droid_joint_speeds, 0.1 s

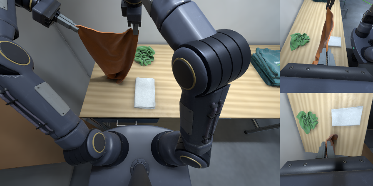R joints -58 40 -38 49 -1 92 -64, 505 20 1227, 27 0 -96, -96 2 -27, 4. L joints 11 30 -8 41 36 115 84, 509 279 1237, -1 -76 -65, -100 2 -1, 3. Torso joints 500. Base. Head 0 60. Camera 39 2 1496, 49 0 -87, 0 -100 0

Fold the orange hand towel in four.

[-0.09, -0.21, -0.02, -0.10, -0.04, 0.36, -0.05, 1.00, 0.06, -0.32, 0.38, 0.21, -0.10, -0.03, 0.31, 1.00, 0.002, 0.000, 0.000, 0.00, 0.00, 0.00]
